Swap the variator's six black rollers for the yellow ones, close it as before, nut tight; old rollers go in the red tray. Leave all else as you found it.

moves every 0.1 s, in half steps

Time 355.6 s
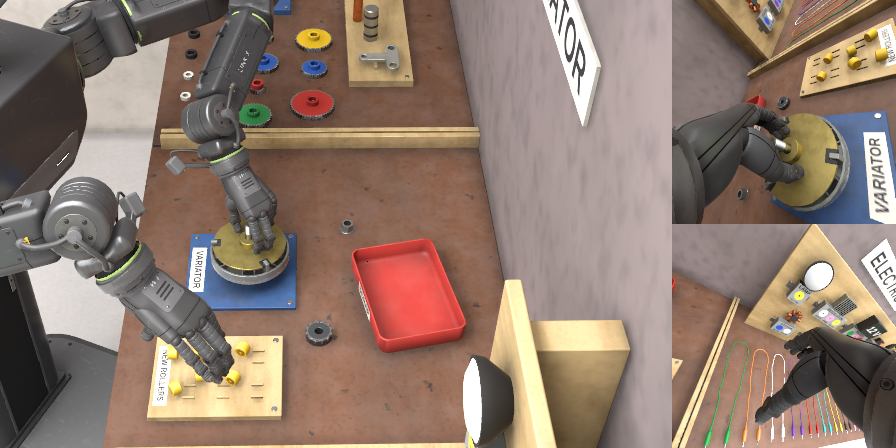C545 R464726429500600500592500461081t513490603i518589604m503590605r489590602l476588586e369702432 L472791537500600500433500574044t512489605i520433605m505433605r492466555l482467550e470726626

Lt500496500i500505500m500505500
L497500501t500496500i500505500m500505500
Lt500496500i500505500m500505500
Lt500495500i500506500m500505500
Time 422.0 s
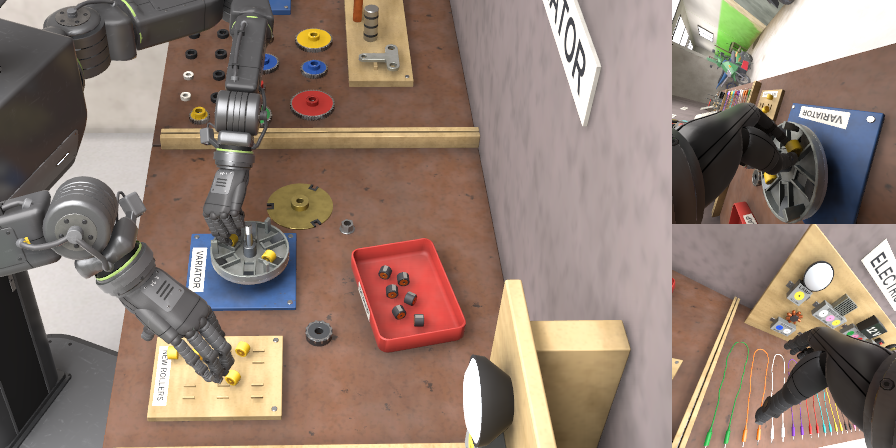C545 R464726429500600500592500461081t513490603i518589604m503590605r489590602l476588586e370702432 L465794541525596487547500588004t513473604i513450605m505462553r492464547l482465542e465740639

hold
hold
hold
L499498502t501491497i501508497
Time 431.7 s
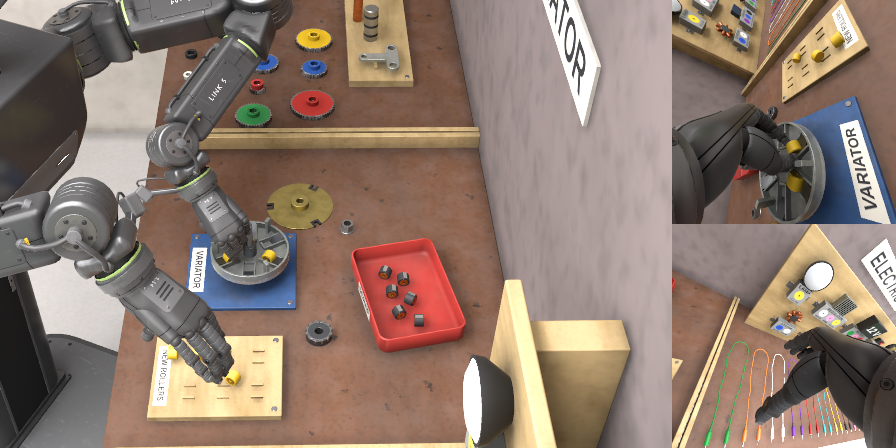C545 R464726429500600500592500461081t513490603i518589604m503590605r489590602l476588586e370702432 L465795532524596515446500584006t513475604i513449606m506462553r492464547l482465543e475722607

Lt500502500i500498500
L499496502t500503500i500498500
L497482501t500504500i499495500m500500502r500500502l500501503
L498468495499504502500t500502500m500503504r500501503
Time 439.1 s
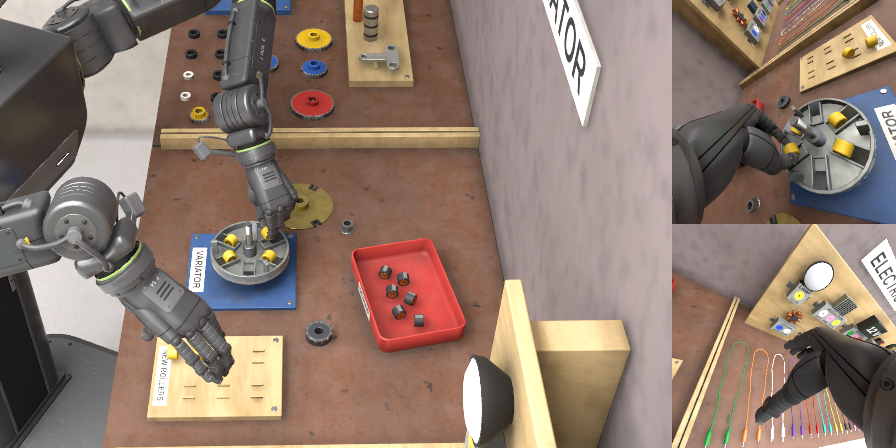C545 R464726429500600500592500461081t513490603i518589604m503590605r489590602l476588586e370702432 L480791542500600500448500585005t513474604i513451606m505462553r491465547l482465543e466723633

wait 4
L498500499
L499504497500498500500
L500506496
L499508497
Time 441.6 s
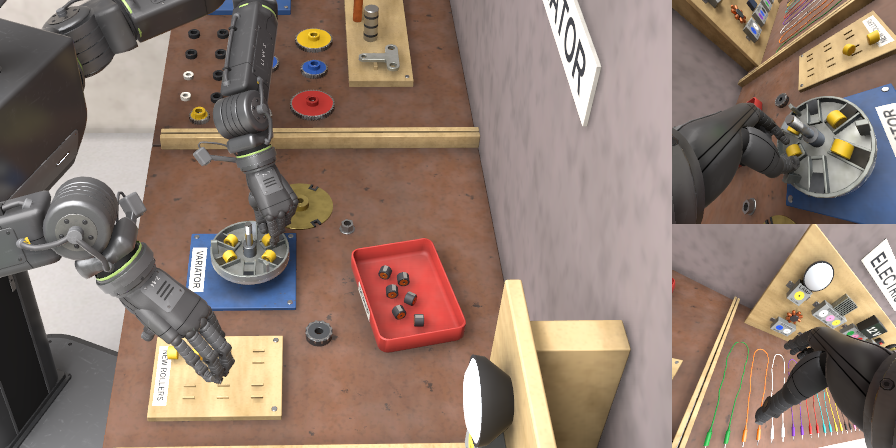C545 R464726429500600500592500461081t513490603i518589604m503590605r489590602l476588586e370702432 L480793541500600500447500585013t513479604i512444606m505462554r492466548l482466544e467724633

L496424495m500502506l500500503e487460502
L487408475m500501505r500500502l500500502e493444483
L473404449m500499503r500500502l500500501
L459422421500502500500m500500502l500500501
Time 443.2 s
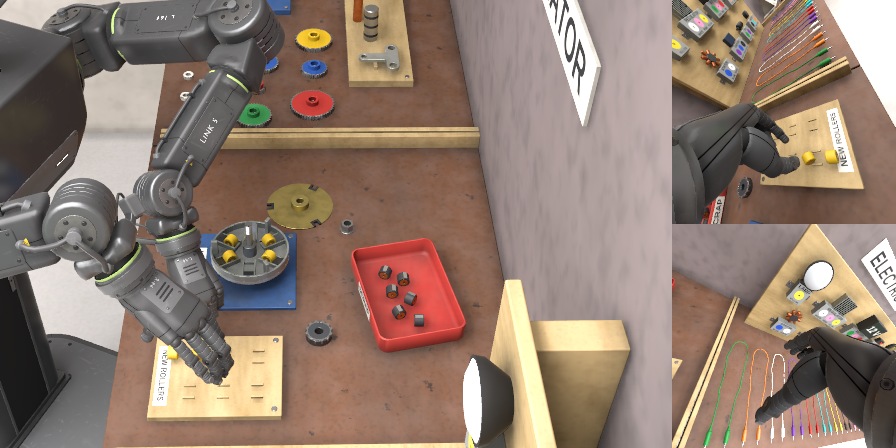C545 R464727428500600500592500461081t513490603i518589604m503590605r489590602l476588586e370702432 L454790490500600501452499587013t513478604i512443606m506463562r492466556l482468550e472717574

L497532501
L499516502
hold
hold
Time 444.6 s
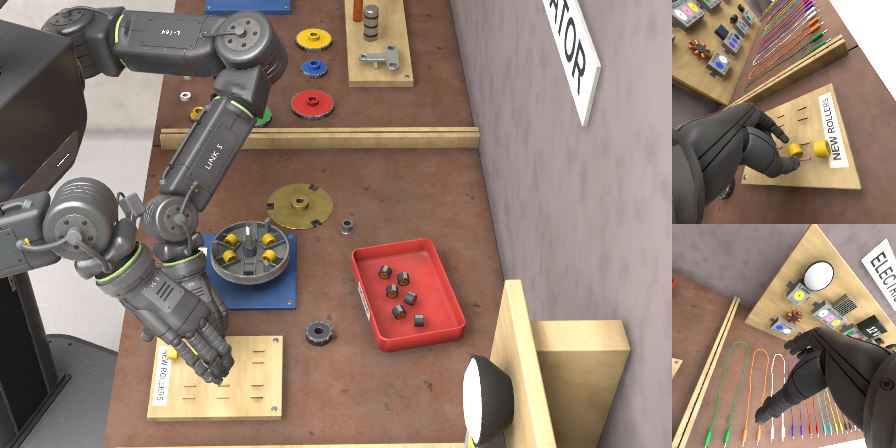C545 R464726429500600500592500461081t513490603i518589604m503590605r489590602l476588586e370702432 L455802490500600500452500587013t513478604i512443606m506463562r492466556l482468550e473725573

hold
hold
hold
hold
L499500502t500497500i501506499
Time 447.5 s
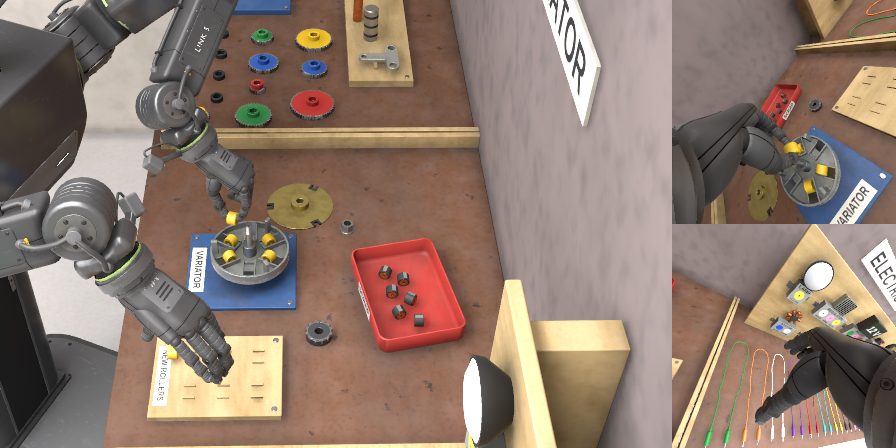C545 R464726429500600500592500461081t513490603i518589604m503590605r489590602l476588586e370702432 L468772533500600499403500524004t513473604i514450605m506462553r491465547l482465543e463694603

L525528589502450501500i501511496r500499499e483482523
L521556579502456501500e503506506
L518582564503466499500e525530488
L511588542501478498500e534542475
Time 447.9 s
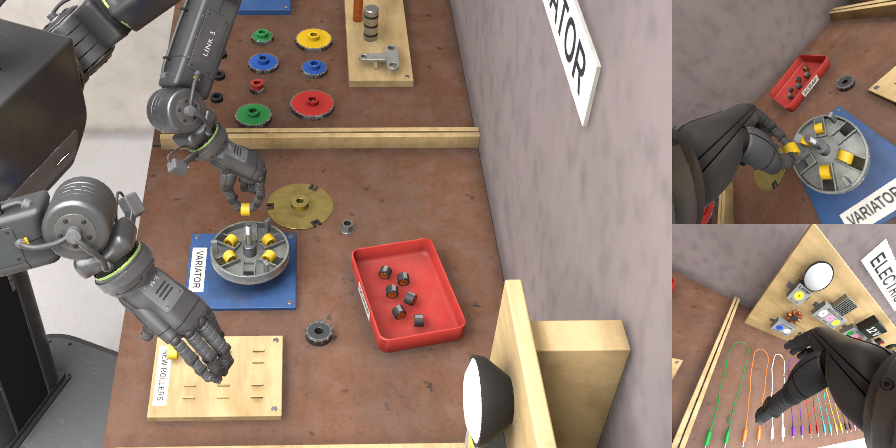C545 R464726429500600500592500461081t513490603i518589604m503590605r489590602l476588586e370702432 L472781545500600500400500500004t513473604i513450605m506462553r491464547l482465542e463693606

L505580521
L500558509500496500500
L498536504
L498518504
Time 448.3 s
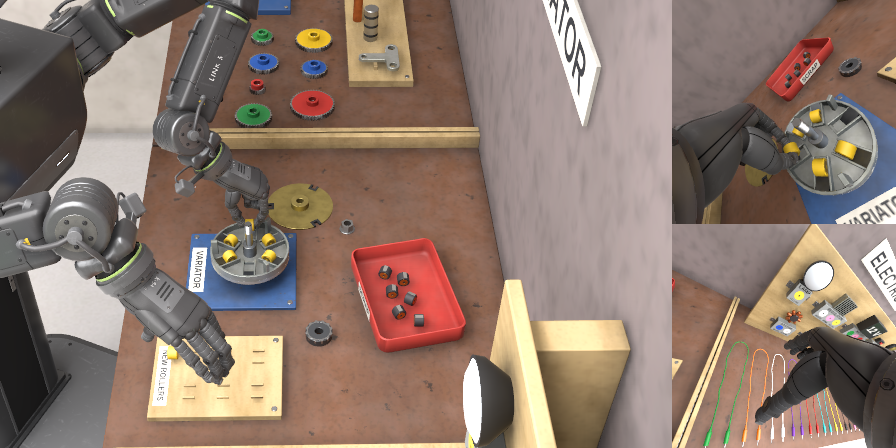C545 R464726429500600500592500461081t513490603i518589604m503590605r489590602l476588586e370702432 L472791546500600500400500497004t513473604i513450605m506462553r491464547l482465542e467699602

hold
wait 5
L499500502
L500504500
L500508500
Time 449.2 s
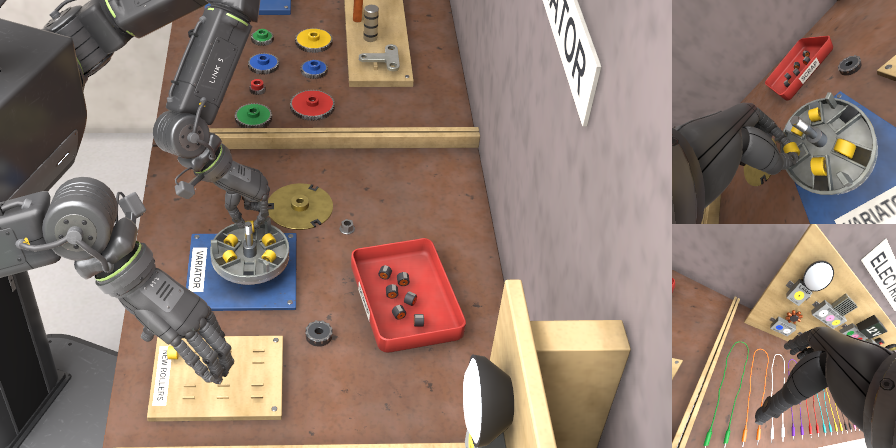C545 R464726429500600500592500461081t513490603i518589604m503590605r489590602l476588586e370702432 L472792546500600500400500497004t513473604i513450605m506462553r491464547l482465542e468700601

L500510500
L499510502
L499510502
L499510502
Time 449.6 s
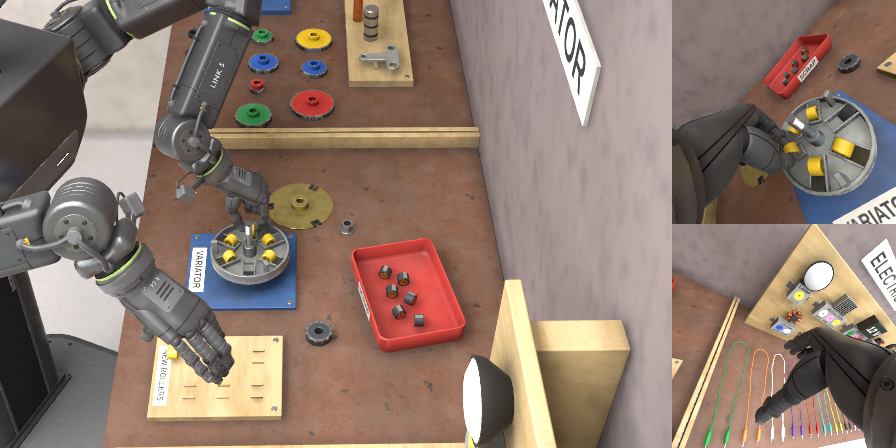C545 R464726429500600500592500461081t513490603i518589604m503590605r489590602l476588586e370702432 L472793546500600500400500497004t513473604i513450605m506462553r491464547l482465542e468702600

L499512502
hold
hold
L499502502
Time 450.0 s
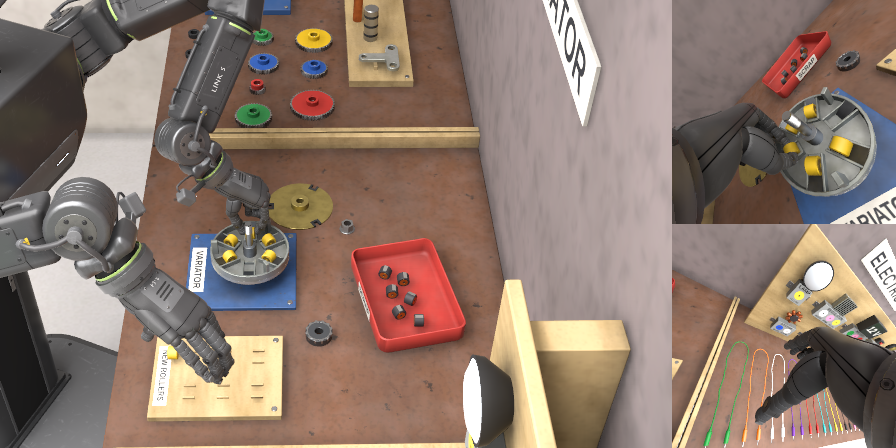C545 R464726429500600500592500461081t513490603i518589604m503590605r489590602l476588586e370702432 L472795546500600500400500497004t513473604i513450605m506462553r491464547l482465542e469703599

hold
hold
hold
Lt500492498i501508498
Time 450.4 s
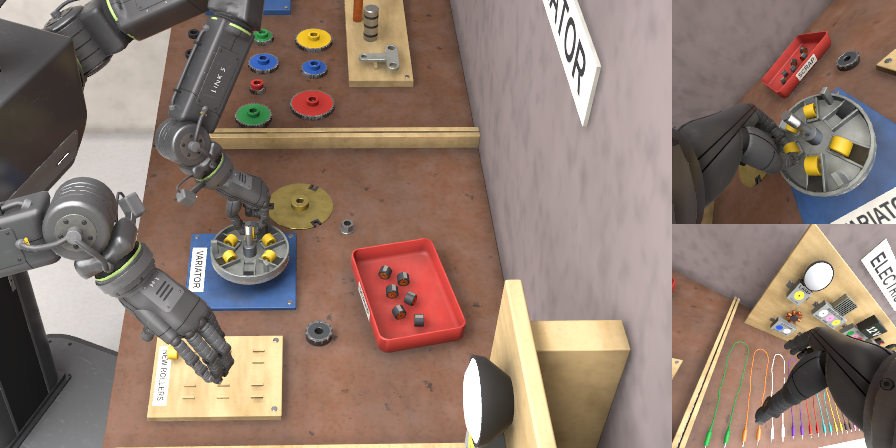C545 R464726429500600500592500461081t513490603i518589604m503590605r489590602l476588586e370702432 L472795546500600500400500497004t513473604i513450605m506462553r491464547l482465542e469703599

L498498504t500497499i500503499
Lt500501500i500499500
Lt500502500
L499498502t500502500i500499500
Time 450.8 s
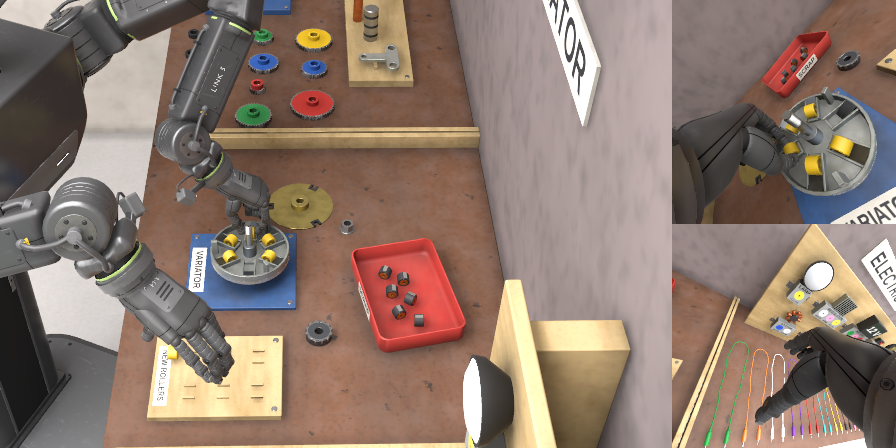C545 R464726429500600500592500461081t513490603i518589604m503590605r489590602l476588586e370702432 L472795546500600500400500497007t513475604i513448605m506462553r491464547l482465542e469703600

L499496502t500502500i500498500
L499482502t501503500i500497500
L497464501t500502500i500497500m500500502r500500501l500500501e485474515
L498438499i500497500m500501505r500501503l500502504e472458521
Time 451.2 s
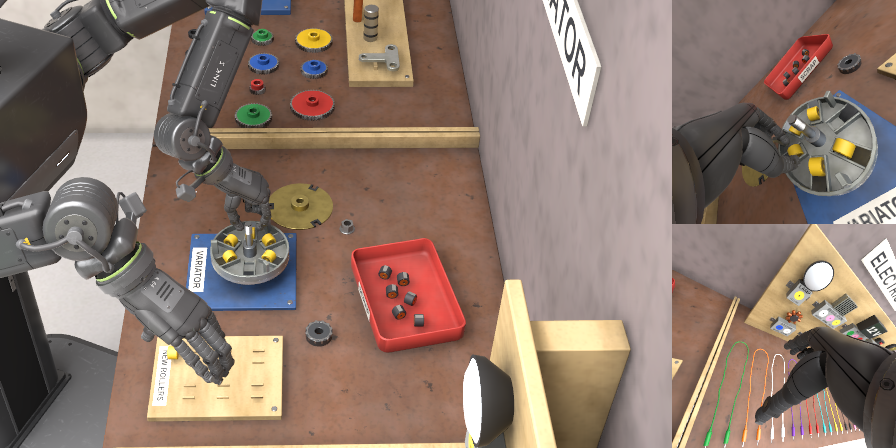C545 R464726429500600500592500461081t513490603i518589604m503590605r489590602l476588586e370702432 L472792546500600500400500497011t513478604i513445605m506462554r491464547l482465543e468701601

L495418493m500500505r500502506l500501503e464448524
L483406473m499500505l501502505e451430498
L469404447m499500502r500500502l500500503e443422462
L455422414m500500502r500500502e445430420
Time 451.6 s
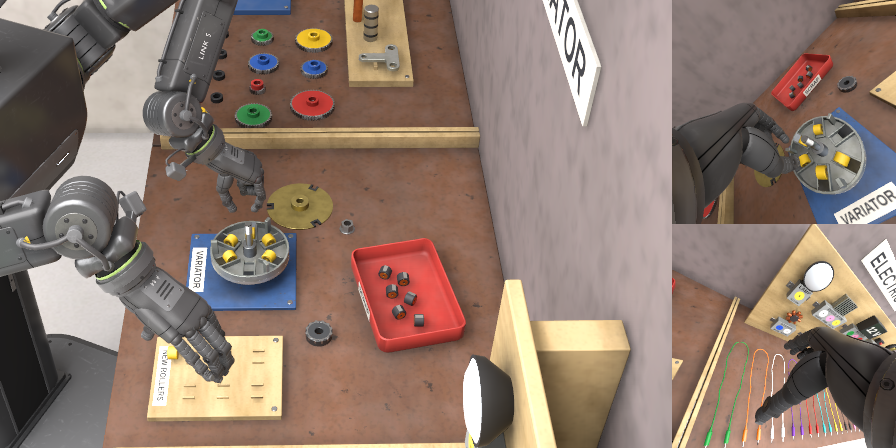C545 R464726429500600500592500461081t513490603i518589604m503590605r489590602l476588586e370702432 L470777541500600500400500497012t513478604i513444605m505463559r491466552l482467548e461691601

L443448392m500500502l500500501e442440384
L436478379r500500502l501501502e449464363
L433498375m500500502r500500502e456488358
L433516375e470516361
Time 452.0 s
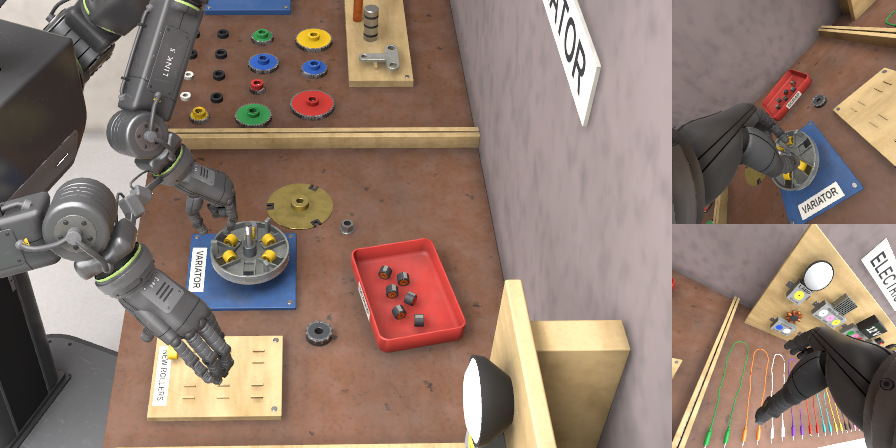C545 R464727428500600500592500461081t513490603i518589604m503590605r489590602l476588586e370702432 L460773521500600501400500497012t513478604i513444605m505463561r492466555l482467550e452683581

L435528376e495552370
L436542379e518586378
L439552385e522604384
L445566395e506600392
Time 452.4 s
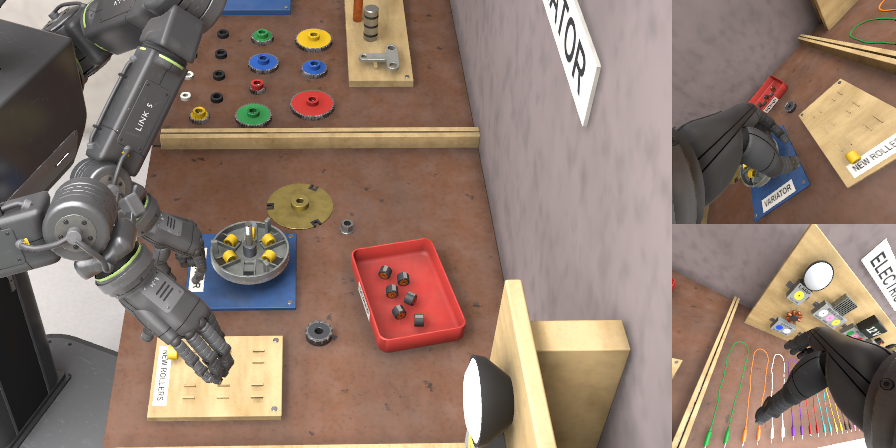C545 R464726429500600500592500461081t513490603i518589604m503590605r489590602l476588586e370702432 L451778503500600501400500497012t513478604i513444605m505463562r492466555l482467550e452693560

L452576413e490590401
L468576442e492576427
L482568470e500562454
L494552490e506546476
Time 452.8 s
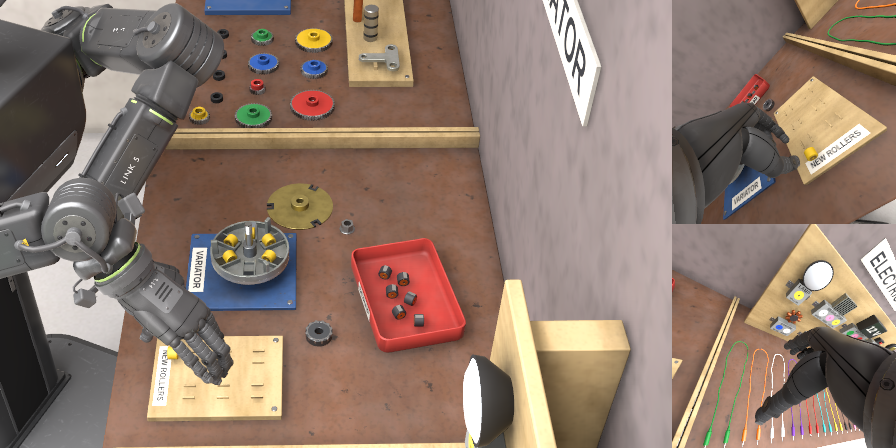C545 R464726428500600500592500461081t513490603i518589604m503590605r489590602l476588586e370702432 L444791491500600501400500497012t513478604i513444605m505463562r492466555l482467550e451706547

L499536502e507532488
L501518503498500499500
hold
hold
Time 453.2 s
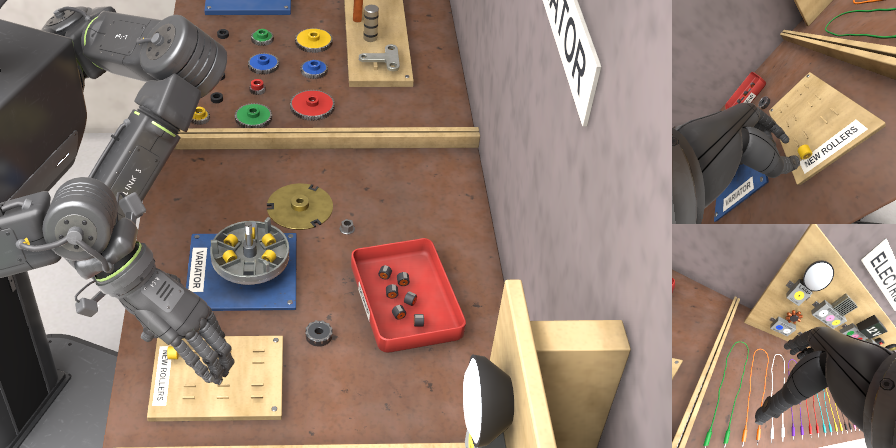C545 R464726429500600500592500461081t513490603i518589604m503590605r489590602l476588586e370702432 L444795491500600500400500497012t513478604i513444605m505463562r492466555l482467550e452710545

hold
hold
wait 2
L503512504
L504526505500498500500e509524496
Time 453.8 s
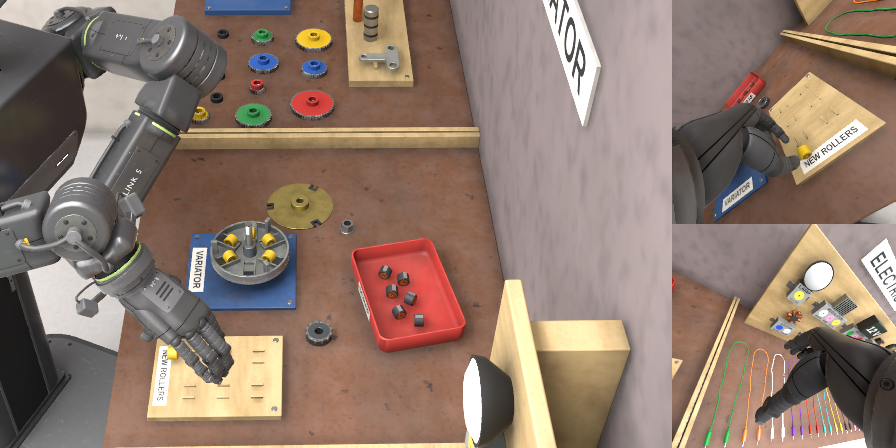C545 R464726429500600500592500461081t513490603i518589604m503590605r489590602l476588586e370702432 L445796491500600500400500497012t513478604i513444605m505463562r492466555l482467550e452710545

L504540505e509536491
L503544504e510542490
L501536503
L499524502
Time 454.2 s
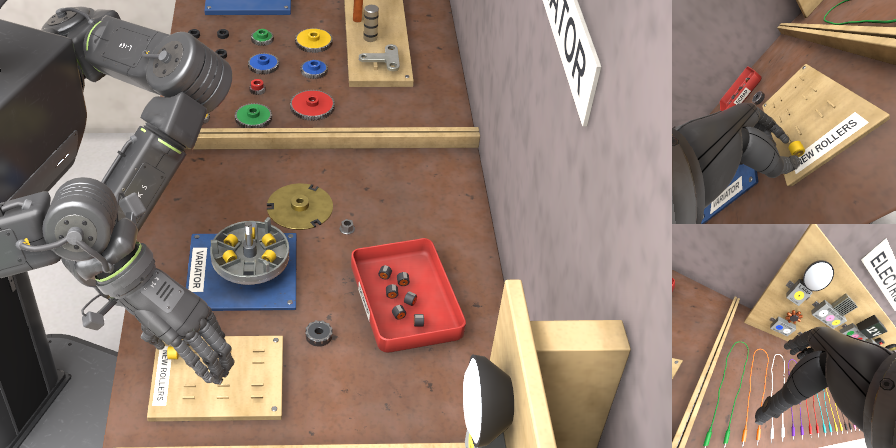C545 R464726429500600500592500461081t513490603i518589604m503590605r489590602l476588586e370702432 L445802491500600500400500496012t513478604i513444605m505463562r492466555l482467550e454716544

L499514502
hold
hold
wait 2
Lt500495500i500504500
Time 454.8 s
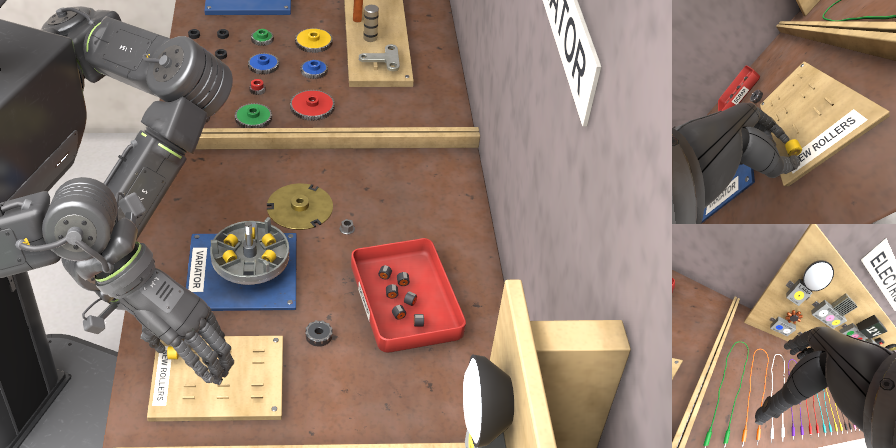C545 R464726429500600500592500461081t513490603i518589604m503590605r489590602l476588586e370702432 L445804491500600500400500497012t513478604i513444605m505463562r492466555l482467550e454717544

L498500504
Li500505500
Lt499496500i500505500
Lt499496500i500503500
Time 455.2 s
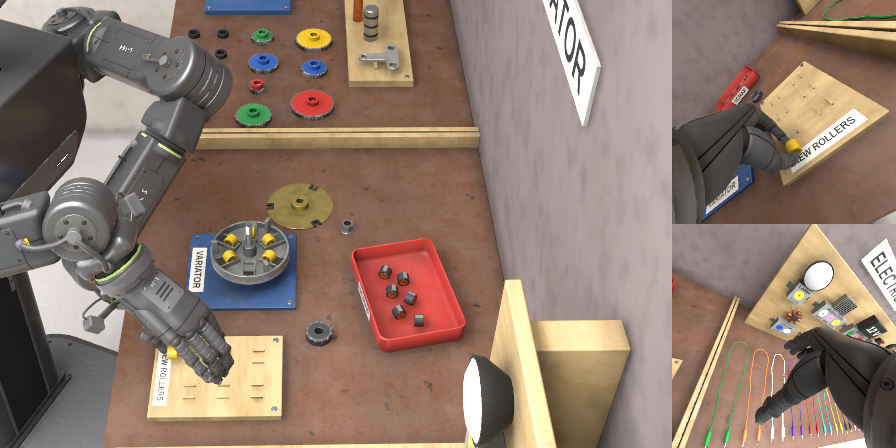C545 R464726429500600500592500461081t513490603i518589604m503590605r489590602l476588586e370702432 L445804491500600500400500497005t513473605i513448606m505463562r492466555l482467550e454717544

Lt500497499i500503499
Lt501493497i501508497m500501499r500500499l500500499
L499496502t502489496i502512496m500500497r500500497l501500498
L499482502
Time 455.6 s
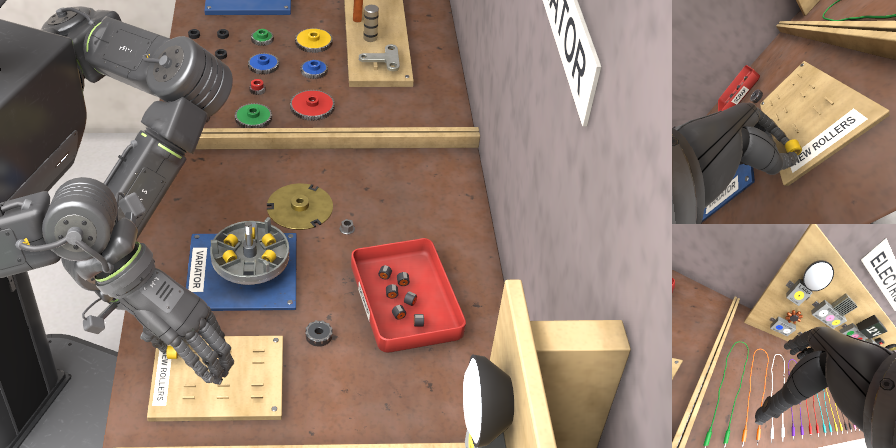C545 R464726429500600500592500461081t513490603i518589604m503590605r489590602l476588586e370702432 L445804491500600500400500497004t513472604i513449605m505463561r492466554l482467549e454717544

L502462505t501489497i502511496m500500497l501500498e499472511
L516438525504500500500m500500497r500500498l500500498e503448529
L532424549511500501500r500500498l500500498e509430550
L552426576516500500500e519428570
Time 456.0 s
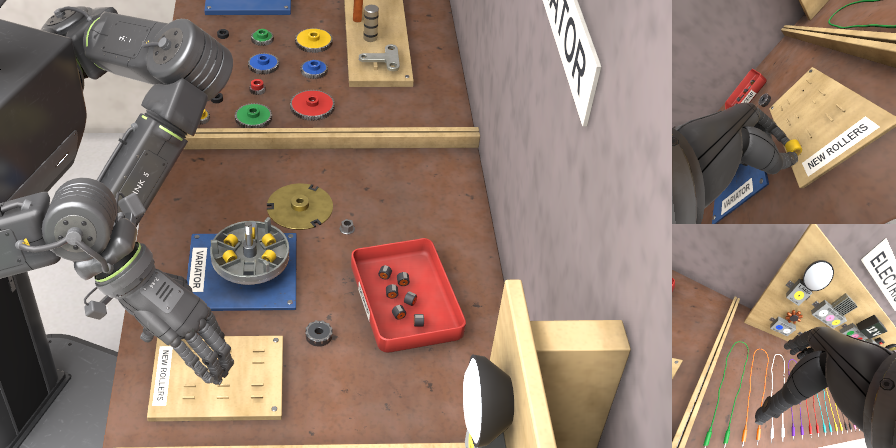C545 R464727428500600500592500461081t513490603i518589604m503590605r489590602l476588586e370702432 L447796494500600502400500496004t513473604i513450605m505463557r492466551l482467547e454710548

L567436595521500500500t501488496m500500498r500500498l500500498e526436582
L578454608525500500500e527446585
L581470614527500501500e510440578
L583486615527500501500m500500498r500499498l500499499e494438562
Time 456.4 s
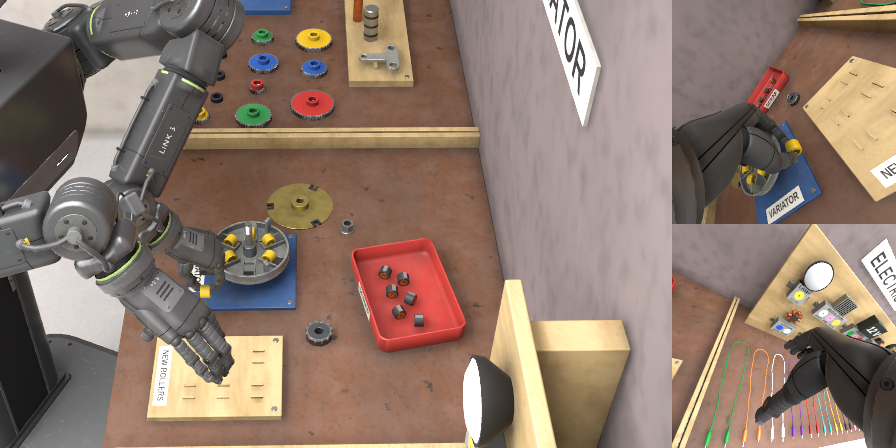C545 R464726429500600500592500461081t513490603i518589604m503590605r489590602l476588586e370702432 L458788508500599512400500497003t513472604i513450605m506463555r492467550l482467545e458700561

L579498611527500501500e494450553
L563510593522500501500e501476539
L549522570516500500500e512500525
L529526543509500500500m500499499r500499499l500499499e511510508
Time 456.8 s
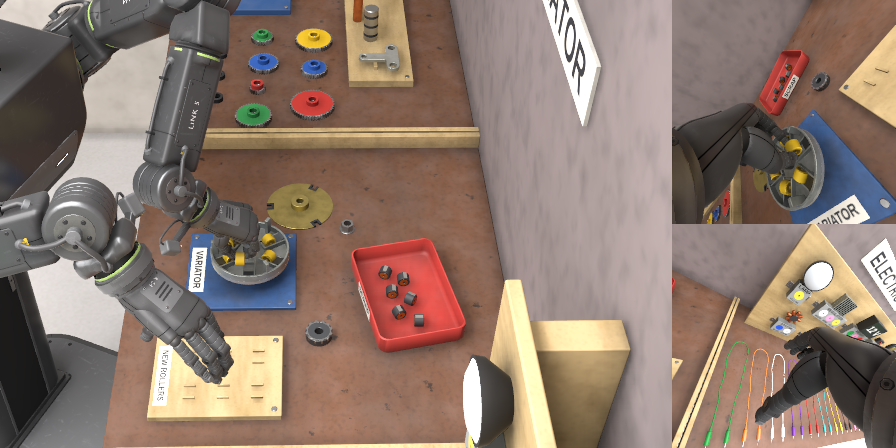C545 R464726429500600500592500461081t513490603i518589604m503590605r489590602l476588586e370702432 L469788525499597525400500497003t513472604i513449605m506463554r492466548l482466544e458694569

L514524521e510514499
hold
hold
L498502504
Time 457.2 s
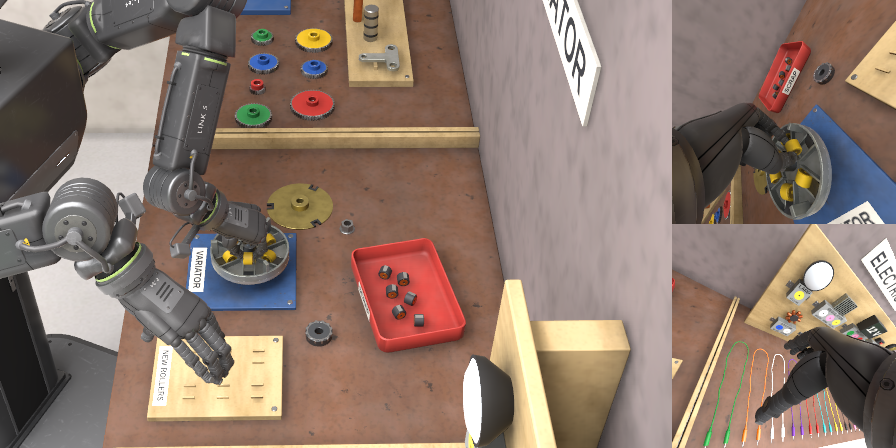C545 R464727429500600500592500461081t513490603i518589604m503590605r489590602l476588586e370702432 L472791528499596528400500497004t513472604i513449605m506462553r492465547l482465543e459695569

hold
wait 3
L499500502
L501502503500498500500
L501506503
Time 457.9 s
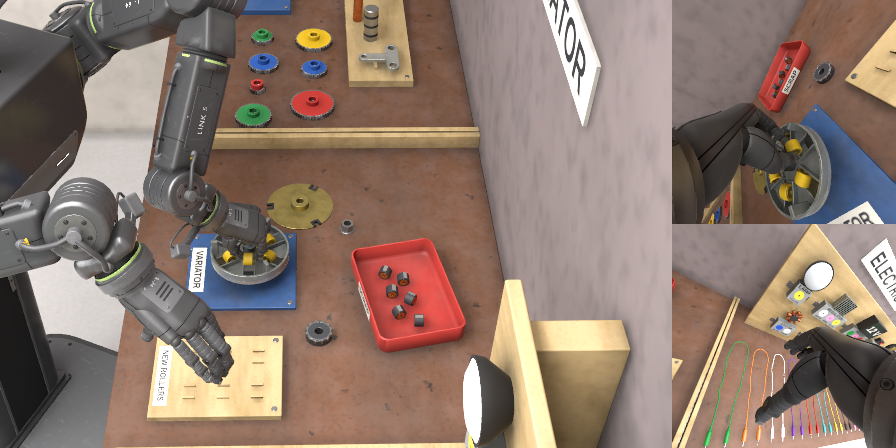C545 R464726429500600500592500461081t513490603i518589604m503590605r489590602l476588586e370702432 L472792529499596528400500497004t513472604i513449605m506462553r492465547l482465543e459696569

L501508503
L501510503
L499512502
L498512504
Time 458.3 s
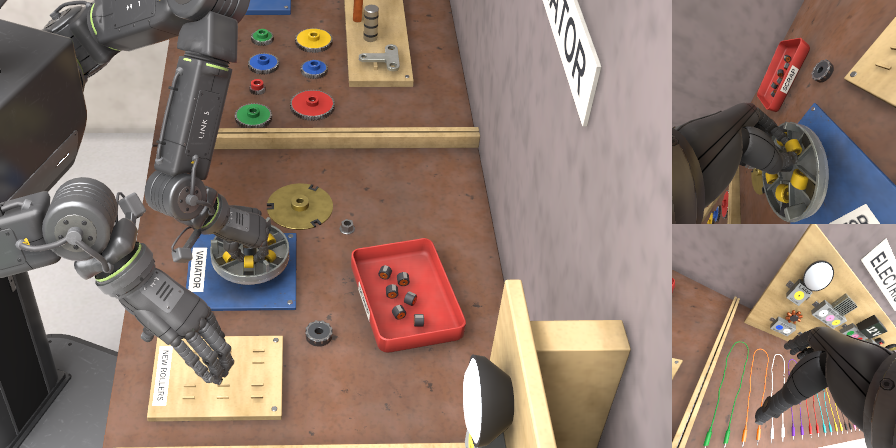C545 R464726429500600500592500461081t513490603i518589604m503590605r489590602l476588586e370702432 L473794529499596528400500496004t513472604i513449605m506462553r492465547l482465543e459697568

L498512504
Lt502489497r499499500
L499504502
L499502502
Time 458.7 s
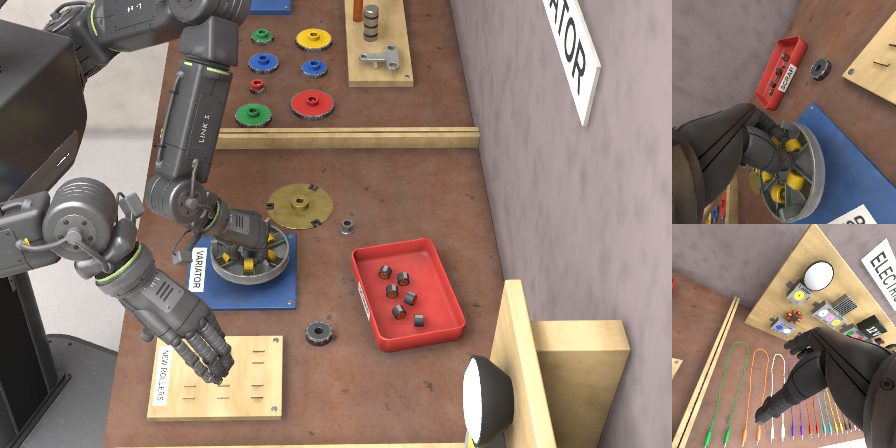C545 R464726429500600500592500461081t513490603i518589604m503590605r489590602l476588586e370702432 L472795529499596528400500496004t513472604i513450605m506462553r491464547l482465543e460698567

hold
hold
Lt501494498i501505498
L501498503t499500500i501500500
Lt500501500i500499500
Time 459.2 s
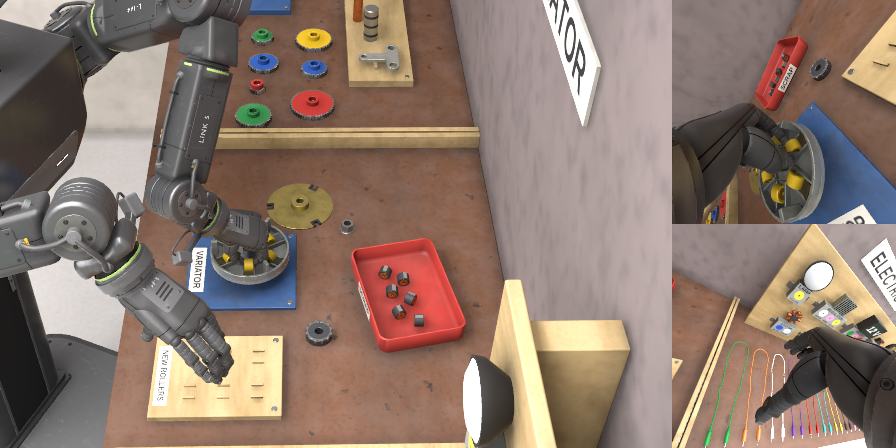C545 R464726429500600500592500461081t513490603i518589604m503590605r489590602l476588586e370702432 L472795529499596528400500496005t513473604i514449605m506462553r491464547l482465543e460698567

Lt500502500i499499500
Lt500502500i499498500
L498496504t500503500i500497500
L498482504t500503500i500497500
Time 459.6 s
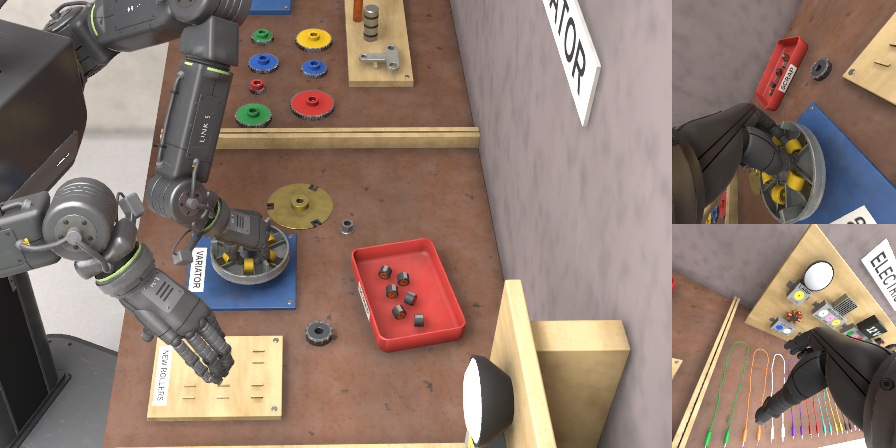C545 R464726429500600500592500461081t513490603i518589604m503590605r489590602l476588586e370702432 L473795529499596528400500496009t513476604i513446605m506462553r491464547l482465543e460698567

L498462504i500497500m500502503r500500501l500500501
L498438504t500502500m500502506r500502505l501502504
L500420509500502500500m500502506r500501504l500501503
L509410530496514500500m500500505e482444575
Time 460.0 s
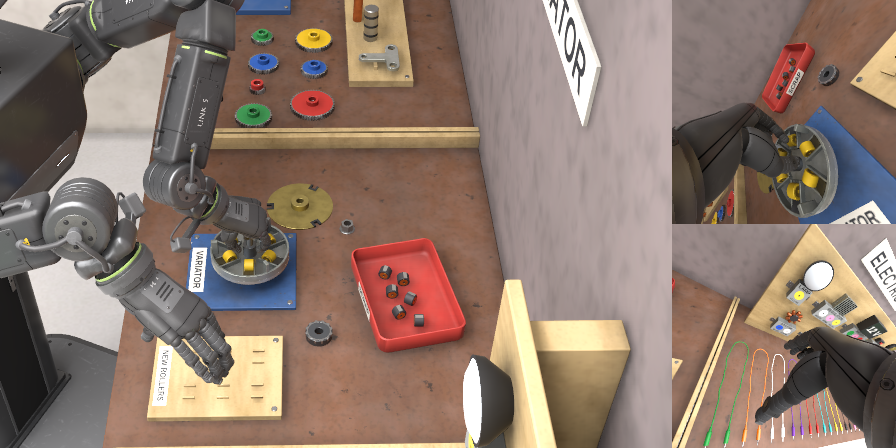C545 R464726429500600500592500461081t513490603i518589604m503590605r489590602l476588586e370702432 L473787529499596528400500496012t513478604i513443605m506464558r491466551l482467546e458693572

L517412552491526500500m500500502r500500502l500500501e483442611
L526430573488536501500m500500502l501500502
L530454587487540502500m500500502
L530478591486544504500r500500502e513520678
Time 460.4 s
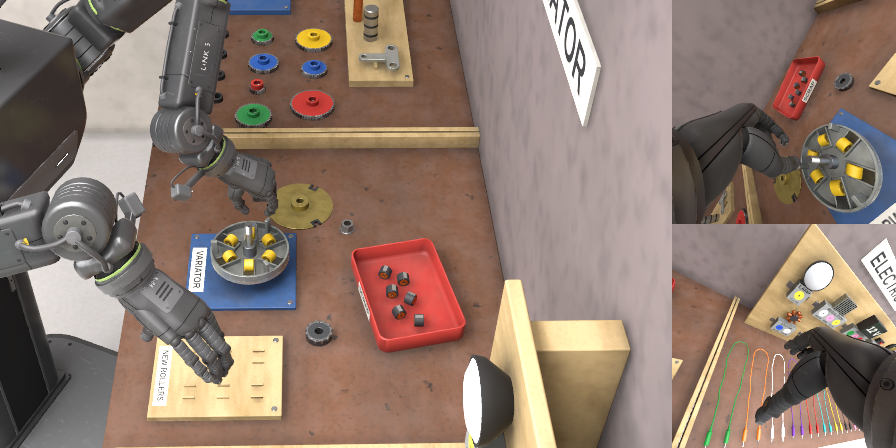C545 R464726429500600500592500461081t513490603i518589604m503590605r489590602l476588586e370702432 L477775538503597522401500514012t513478604i513443605m506464561r491466553l482467548e456685592

L530494591486546504500l500500501e522560694
L530508591486546504500l500500501e519596704
L532518592486546504500r500500501l500500501e503624704
L534526593485546506500e479646698
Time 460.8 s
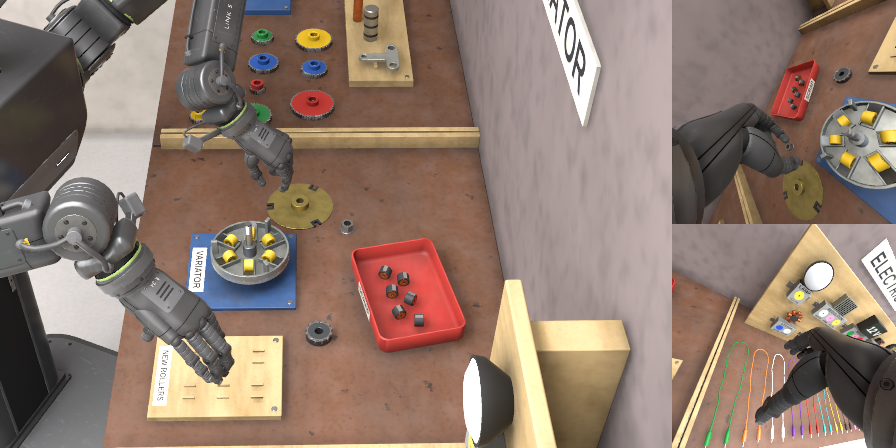C545 R464726429500600500592500461081t513490603i518589604m503590605r489590602l476588586e370702432 L481774551505599515407499536012t513478604i513443605m506464562r491466554l482467549e459697625

L532534592485546506500e456658683
L534540593487546507500r500501501e436660656
L533550591487544507500e424650627
L531564585489540508500e426632594
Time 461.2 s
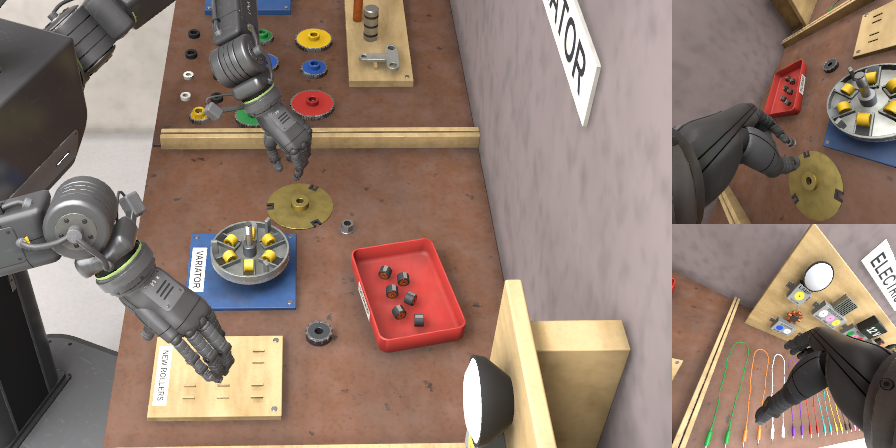C545 R464726429500600500592500461081t513490603i518589604m503590605r489590602l476588586e370702432 L488781567503600505421499562012t513478604i513443605m506464562r491466556l482467549e451723652

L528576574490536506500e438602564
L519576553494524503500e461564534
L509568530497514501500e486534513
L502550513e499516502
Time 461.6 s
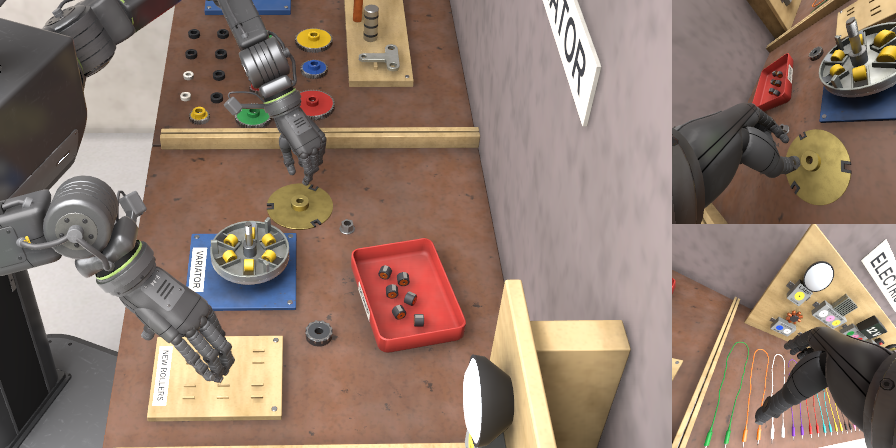C545 R464726429500600500592500461081t513490603i518589604m503590605r489590602l476588586e370702432 L492793577500600500432500573012t513478604i513443605m506464562r491467556l482467549e443736660

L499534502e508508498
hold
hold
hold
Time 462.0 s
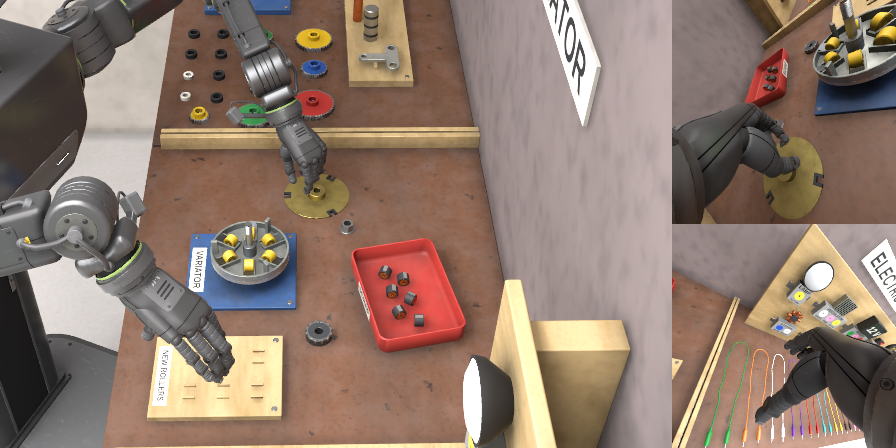C545 R464726429500600500592500461081t513490603i518589604m503590605r489590602l476588586e370702432 L492798577500600500433500574012t513478604i513443605m506464562r491467556l482467549e443737660

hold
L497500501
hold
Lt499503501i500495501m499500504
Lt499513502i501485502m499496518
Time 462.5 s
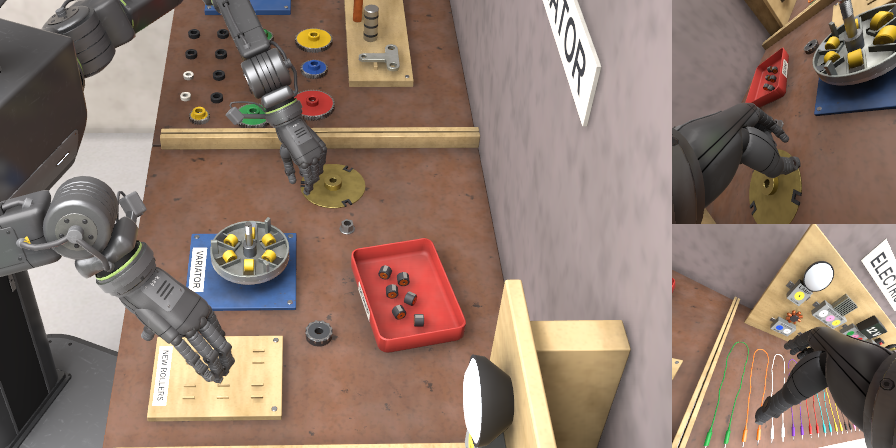C545 R464726429500600500592500461081t513490603i518589604m503590605r489590602l476588586e370702432 L492798577500600500433500574016t513481605i513440606m505464565r491467556l482467549e443737660

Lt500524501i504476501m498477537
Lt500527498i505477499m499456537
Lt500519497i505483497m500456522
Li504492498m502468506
